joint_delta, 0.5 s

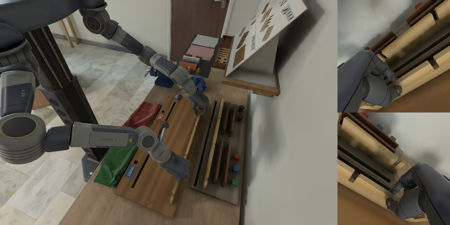R joints 36 81 -111 67 54 -38 56, 657 -217 76, 5 0 -100, 100 -1 5, 0, tips 16 38 123, 16 56 124, 6 45 63, -10 43 56, -22 42 51. L joints 20 52 -61 65 20 -61 38, 658 115 76, 6 0 -100, -100 1 -6, 0, tips 16 -38 123, 16 -56 124, 7 -45 63, -10 -43 56, -22 -42 51. Torso joints 692. Base. Camera 700 -485 720, -23 64 -74, 94 35 1

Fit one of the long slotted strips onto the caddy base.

R501511493509509499505501t504518493i503482492m500500500r500499500l501500501 L501502501508503489500500t504482493i504520491m500500500r500500500l500500500 T499 B500500500
